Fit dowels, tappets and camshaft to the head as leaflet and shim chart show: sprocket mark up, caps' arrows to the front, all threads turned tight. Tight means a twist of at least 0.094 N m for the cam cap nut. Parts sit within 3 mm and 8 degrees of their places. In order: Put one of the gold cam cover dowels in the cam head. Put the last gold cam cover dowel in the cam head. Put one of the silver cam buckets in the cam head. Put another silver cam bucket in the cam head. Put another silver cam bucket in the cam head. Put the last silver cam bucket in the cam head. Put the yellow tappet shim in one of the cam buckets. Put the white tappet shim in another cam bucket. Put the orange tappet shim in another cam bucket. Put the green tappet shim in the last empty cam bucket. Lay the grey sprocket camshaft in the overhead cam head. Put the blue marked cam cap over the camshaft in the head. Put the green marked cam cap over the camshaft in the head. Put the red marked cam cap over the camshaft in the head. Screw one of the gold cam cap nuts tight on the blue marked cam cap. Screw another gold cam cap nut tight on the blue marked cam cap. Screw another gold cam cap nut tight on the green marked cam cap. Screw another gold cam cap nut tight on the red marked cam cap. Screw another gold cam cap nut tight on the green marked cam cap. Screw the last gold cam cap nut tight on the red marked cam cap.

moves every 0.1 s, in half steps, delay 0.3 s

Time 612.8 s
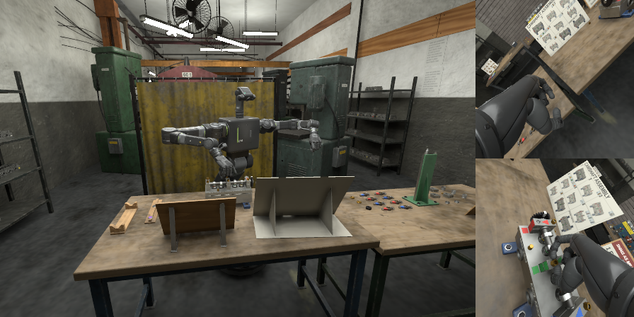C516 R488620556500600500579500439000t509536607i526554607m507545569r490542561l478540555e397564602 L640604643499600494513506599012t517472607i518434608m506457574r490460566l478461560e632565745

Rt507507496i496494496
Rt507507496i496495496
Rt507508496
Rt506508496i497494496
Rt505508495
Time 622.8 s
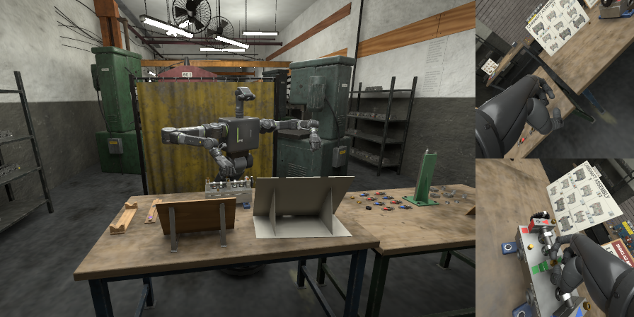C516 R488620556500600500579500439000t510535607i525555608m507545569r490542561l478540555e397563602 L640604643499600494513506599012t517472607i518434608m506457574r490460566l478461560e632565745

Rt506508496
Rt506508496i499493496
hold
Rt502500499i498502499
Rt501498499i498505500
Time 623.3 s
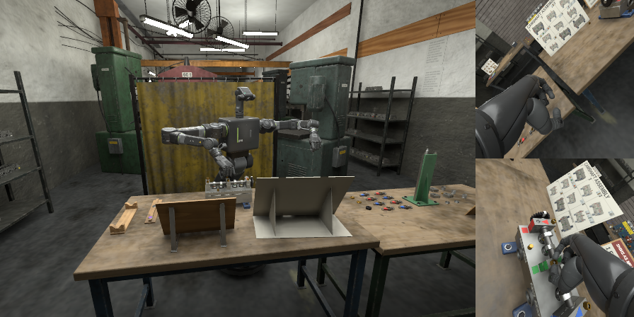C516 R487620556500600500579500439002t516534607i520557609m507545569r490542561l478540555e397563602 L640604643499600494513506599012t517472607i518434608m506457574r490460566l478461560e632565745

Ri499505500
Rt497499499i503503500
Rt492501500i507500500
Rt489502500i509497500
Rt492503500i507496500
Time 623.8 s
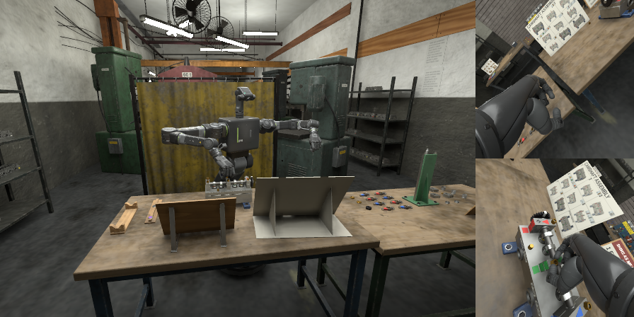C516 R488620556500600500579500439007t519531606i518561608m507545569r490542561l478540555e397564602 L640604643499600494513506599012t517472607i518434608m506457574r490460566l478461560e632565745

Rt497504499i502495499
Rt503507499i497492498
Rt506509498i495491497
Rt507507498
hold
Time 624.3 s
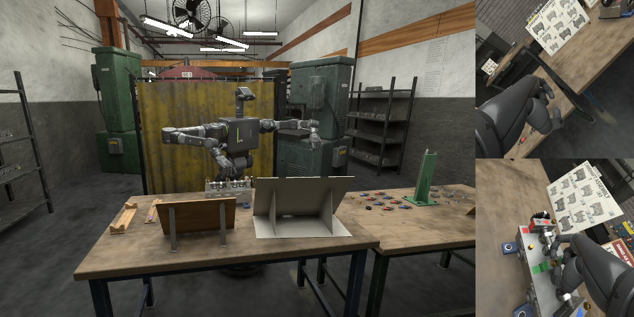C516 R488620556500600500579500439002t508534606i527557608m507545569r490542561l478540555e397564602 L640604643499600494513506599012t517472607i518434608m506457574r490460566l478461560e632565745

Rt507506497i496494496
hold
R502502501t507507496i495494496
Rt507507496i496494496
Rt507508496i496494496
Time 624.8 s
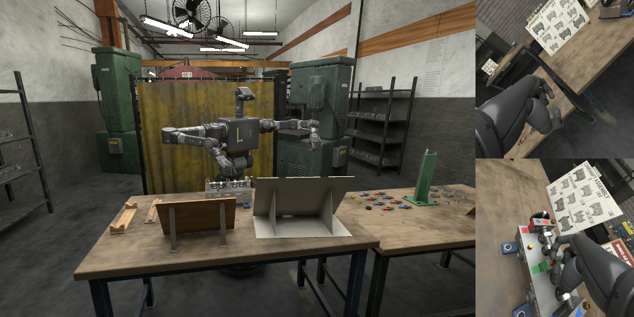C516 R488620556500600500579500439000t511535607i525555608m507545569r490542561l478540555e397563602 L640604643499600494513506599012t517472607i518434608m506457574r490460566l478461560e632565745

Rt506508496
hold
Rt502500499i500501499
Rt502499499i500504500
Rt501498499i499505500
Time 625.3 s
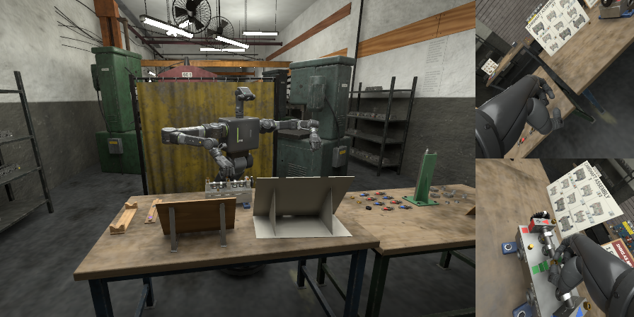C516 R488620556500600500579500439003t518533607i518557609m507545569r490542561l478540555e397563602 L640604643499600494513506599012t517472607i518434608m506457574r490460566l478461560e632565745

Rt498499499i501504500
Rt494500500i506501500
Rt490501500i509498500
Rt490502500i508496500
Rt494503499i503495499
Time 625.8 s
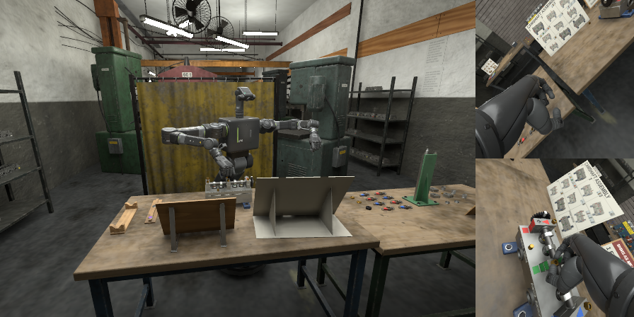C516 R488620556500600500579500439007t518531606i519562608m507545569r490542561l478540555e397564602 L640604643499600494513506599012t517472607i518434608m506457574r490460566l478461560e632565745

Rt501506499i499493498
Rt506509498i496491497
Rt506509498i495492497
Rt507507498
hold
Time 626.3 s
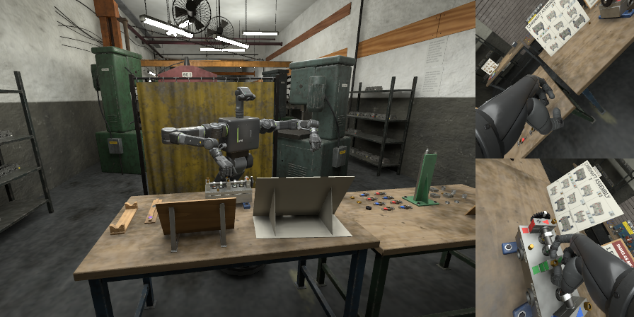C516 R488620556500600500579500439000t509535606i527554607m507545569r490542561l478540555e397564602 L640604643499600494513506599012t517472607i518434608m506457574r490460566l478461560e632565745

Rt507506497i496494496
Rt507507496
Rt507507496i496494496
Rt506508496
Rt506508496i498494496
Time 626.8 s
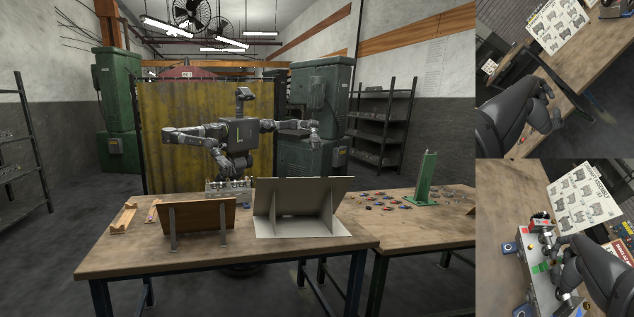C516 R488620556500600500579500439001t511535608i524555609m507545569r490542561l478540555e397563602 L640604643499600494513506599012t517472607i518434608m506457574r490460566l478461560e632565745

hold
hold
Rt501500499i499503500
Rt502498499i499505500
Rt500498499i500505500
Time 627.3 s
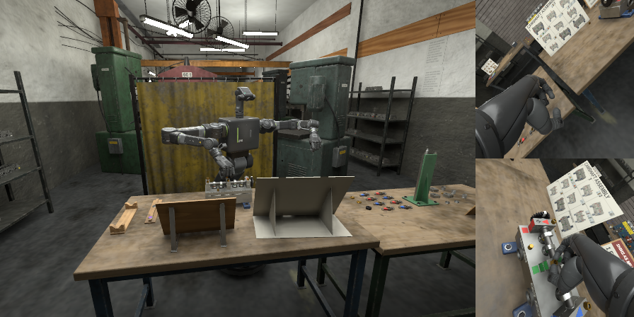C516 R488620556500600500579500439003t518533607i519557608m507545569r490542561l478540555e397563602 L640604643499600494513506599012t517472607i518434608m506457574r490460566l478461560e632565745

Rt496499499i504502499
Rt492501500i508499500
Rt490502500i509497500
Rt493503500i506496500
Rt498505499i501494499
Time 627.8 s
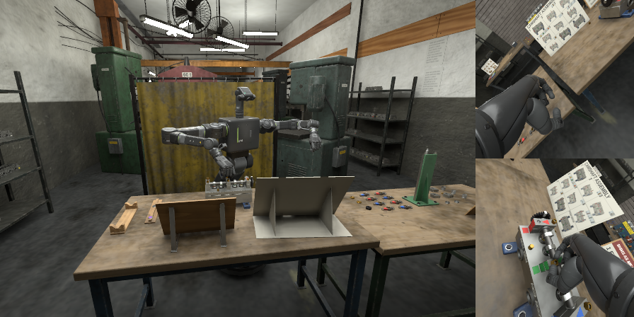C516 R488620556500600500579500439007t516531606i521561608m507545569r490542561l478540555e397564602 L640604643499600494513506599012t517472607i518434608m506457574r490460566l478461560e632565745

Rt503508498i496492497
Rt506509498i495491497
Rt507507498
Ri496495497
Rt507506497
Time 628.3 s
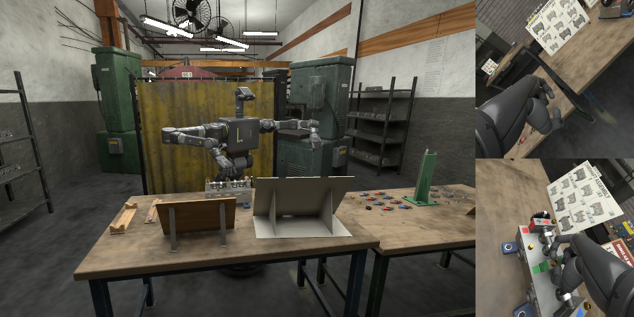C516 R488620556500600500579500439000t509536606i526554607m507545569r490542561l478540555e397564602 L640604643499600494513506599012t517472607i518434608m506457574r490460566l478461560e632565745

Rt507506496i495495496
Rt507507496
Rt507507496i497494496
Rt506508496i497494496
Rt506508496
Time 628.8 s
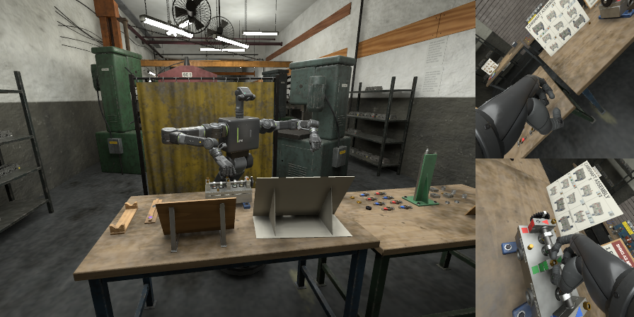C516 R488620556500600500579500439002t513534607i523556608m507545569r490542561l478540555e397564602 L640604643499600494513506599012t517472607i518434608m506457574r490460566l478461560e632565745

hold
Rt502500499i500501499
Rt501499499i499504500
Rt500498499i499505500
Rt497499499i502503500
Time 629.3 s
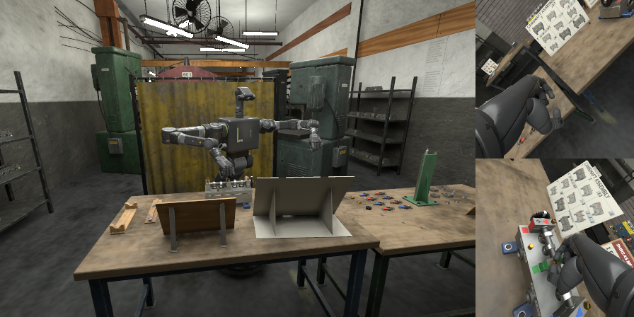C516 R487620556500600500579500439003t518533607i518557608m507545569r490542561l478540555e397563602 L640604643499600494513506599012t517472607i518434608m506457574r490460566l478461560e632565745

Rt493500500i506500500
Rt490501500i509497500
Rt491502500i508497500
Rt495504499i503495499
Rt502507499i498493498
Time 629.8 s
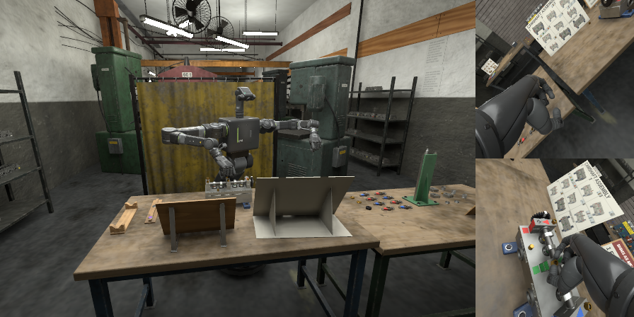C516 R488620556500600500579500439007t514531606i522561608m507545569r490542561l478540555e397564602 L640604643499600494513507599012t517472607i518434608m506457574r490460566l478461560e632565745

Rt506509498i495491497
Rt507507498
hold
Rt507506497i496494497
Rt507506497
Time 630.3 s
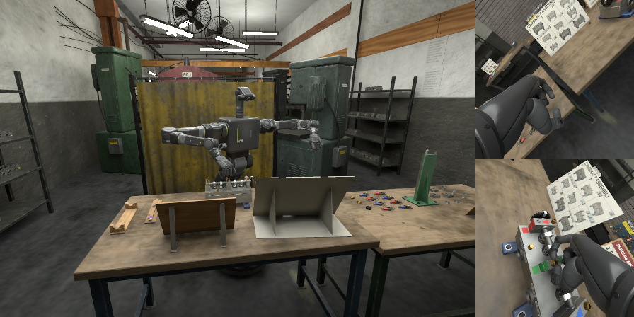C516 R488620556500600500579500439000t509536606i526554607m507545569r490542561l478540555e397564602 L640604643499600494513506599012t517472607i518434608m506457574r490460566l478461560e632565745

Rt508507496i496494496
Ri496494496
R502502501t507508496i496494496
hold
Rt505508496
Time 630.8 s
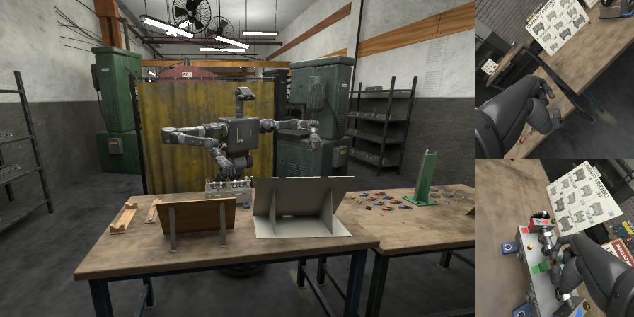C516 R488620556500600500579500439002t513534607i523556608m507545569r490542561l478540555e397563602 L640604643499600494513506599012t517472607i518434608m506457574r490460566l478461560e632565745

Rt502500499i499501499
Rt502499499i500503500
Rt501498499i499505500
Rt499499499i501504500
Rt495500500i505502500
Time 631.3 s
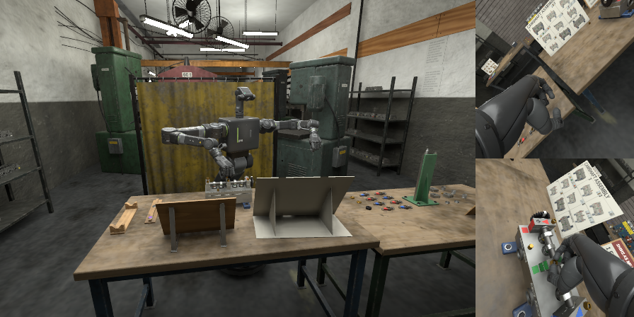C516 R488620556500600500579500439003t518533607i518557608m507545569r490542561l478540555e397564602 L640604643499600494513506599012t517472607i518434608m506457574r490460566l478461560e632565745

Rt491501500i509498500
Rt490502500i509496500
Rt493503500i504496500
Rt499506499i499494498
Rt504508498i495492497
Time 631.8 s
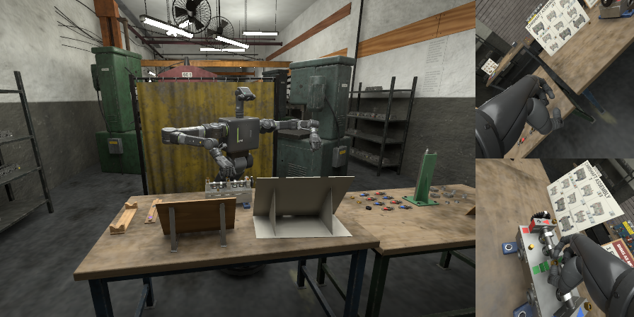C516 R488620556500600500579500439006t512532607i526561608m507545569r490542561l478540555e397564602 L640604643499600494513507599012t517472607i518434608m506457574r490460566l478461560e632565745

Rt506509497i495491496
Rt507506498i497494498
Ri496494497
Rt508506497
hold
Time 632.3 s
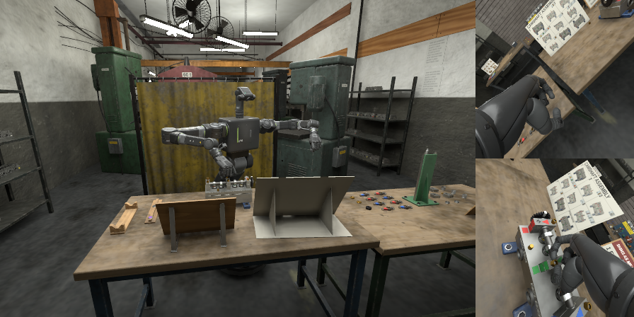C516 R488620556500600500579500439000t509536607i526554608m507545569r490542561l478540555e397564602 L640604643499600494513506599012t517472607i518434608m506457574r490460566l478461560e632565745

Rt507507496i497494496
Rt507508495i497494496
Ri497494496
Rt505509495
Rt504509496
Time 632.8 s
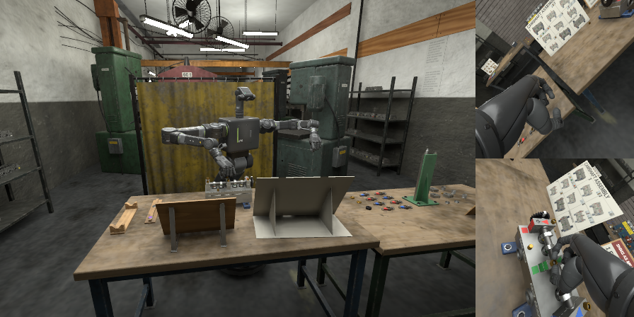C516 R488620556500600500579500439002t514533608i522556609m507545569r490542561l478540555e397564602 L640604643499600494513506599012t517472607i518434608m506457574r490460566l478461560e632565745

Rt502500499i499502499
Rt502498499i499505500
Rt501498499i499505500
Rt497499499i503503500
Rt492501500i507500500
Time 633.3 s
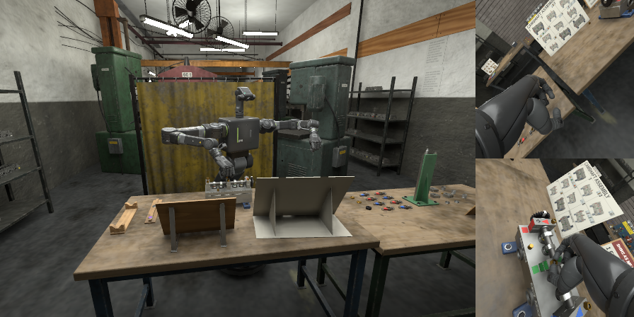C516 R487620556500600500579500439004t518533607i519558608m507545569r490542561l478540555e397564602 L640604643499600494513506599012t517472607i518434608m506457574r490460566l478461560e632565745

Rt489502500i509497500
Rt491503500i506496500
Rt497504499i502495499
Rt503507499i497492498
Rt506509498i495491497
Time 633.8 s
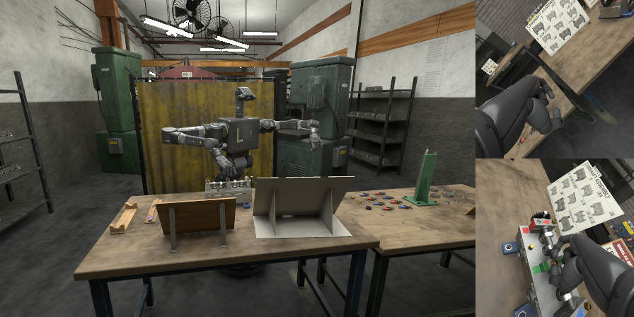C516 R488620556500600500579500439006t510532607i527560608m507545569r490542561l478540555e397564602 L640604643499600494513507599012t517472607i518434608m506457574r490460566l478461560e632565745

Rt507507498
hold
Rt507506497i496494496
Rt507507496
Rt507507496i496494496
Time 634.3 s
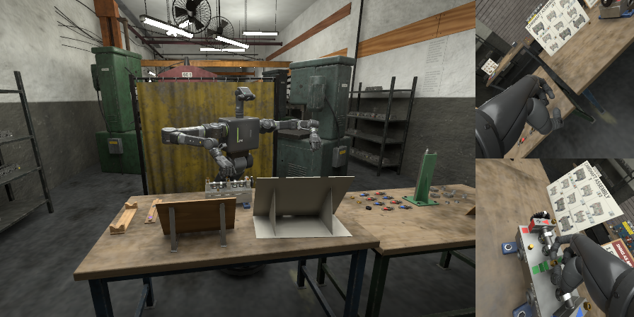C516 R488620556500600500579500439000t510535607i526555608m507545569r490542561l478540555e397564602 L640604643499600494513506599012t517472607i518434608m506457574r490460566l478461560e632565745

Rt507507496i496494496
Rt507508496
Ri498494496
Rt505508496
Rt502500499i498501499
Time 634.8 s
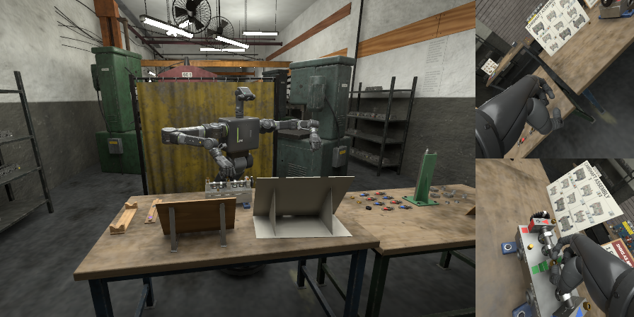C516 R488620556500600500579500439002t515534607i521556609m507545569r490542561l478540555e397564602 L640604643499600494513506599012t517472607i518434608m506457574r490460566l478461560e632565745

Rt502499499i499504499
Rt501498499i499505500
Rt498499499i501504500
R501500498t494500500i505501500
Rt491501500i509498500
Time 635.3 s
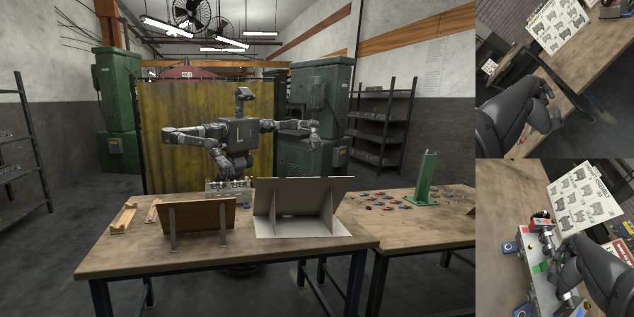C516 R488620556500600500579500439005t519532607i518559608m507545569r490542561l478540555e397564602 L640604643499600494513506599012t517472607i518434608m506457574r490460566l478461560e632565745

Rt490502500i508496500
Rt494503500i504495500
Rt501506499i499493499
Rt505509498i495491497
Rt506509497i495492496
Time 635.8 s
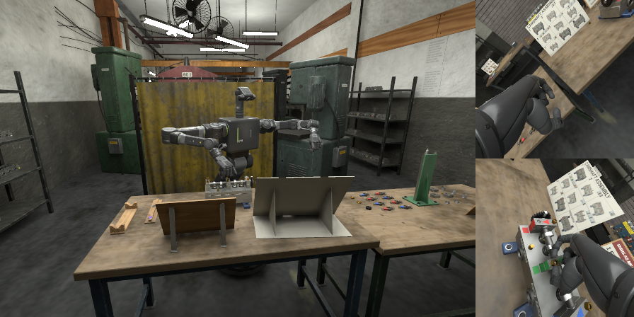C516 R488620556500600500579500439005t508533606i528559608m507545569r490542561l478540555e397564602 L640604643499600494513507599012t517472607i518434608m506457574r490460566l478461560e632565745

Rt507507498i496494497
Rt507506497
Rt508506497i496494496
Rt507507496i496494496
Rt507507496i496494496
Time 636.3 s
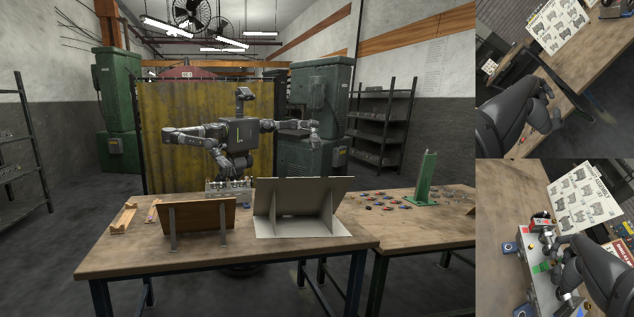C516 R488620556500600500579500439000t510535607i526555608m507545569r490542561l478540555e397564602 L640604643499600494513506599012t517472607i518434608m506457574r490460566l478461560e632565745

Rt506508496i496494496
Rt506508496
hold
Rt504509496
Rt502500499i500503499
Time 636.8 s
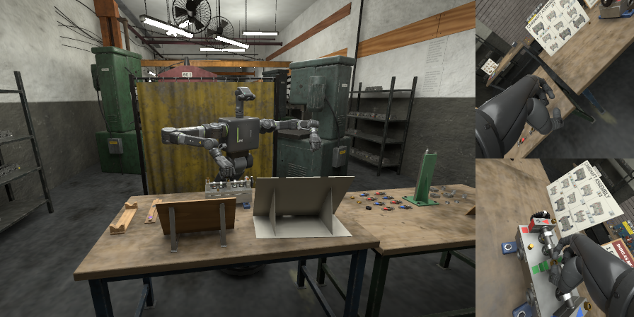C516 R488620556500600500579500439003t516533607i520557609m507545569r490542561l478540555e397564602 L640604643499600494513506599012t517472607i518434608m506457574r490460566l478461560e632565745

Rt502498499i499505499
Rt500498499i500505500
Rt496499499i504502500
Rt491501500i508499500
Rt489502500i509497500
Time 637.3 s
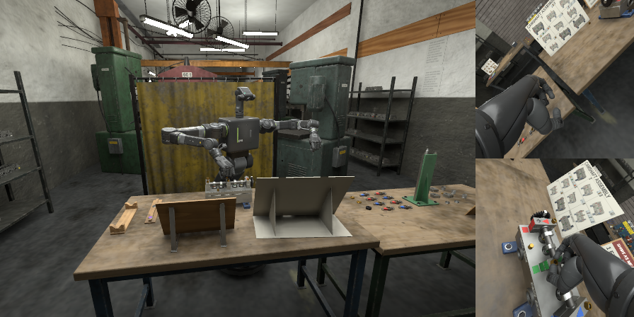C516 R487620556500600500579500439005t519532607i519559608m507545569r490542561l478540555e397564602 L640604643499600494513506599012t517472607i518434608m506457574r490460566l478461560e632565745

Rt492503500i505496500
Rt498505499i500494499
Rt504508498i496492497
Rt506509498i495491497
Rt507506499i496494498
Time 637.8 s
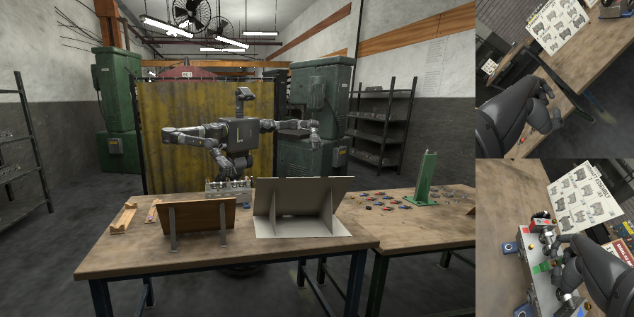C516 R488620556500600500579500439003t507533606i528558608m507545569r490542561l478540555e397564602 L640604643499600494513506599012t517472607i518434608m506457574r490460566l478461560e632565745

Rt507506498
Rt507506497
Rt507507496i497494496
Rt507507496i496494496
Rt507507496
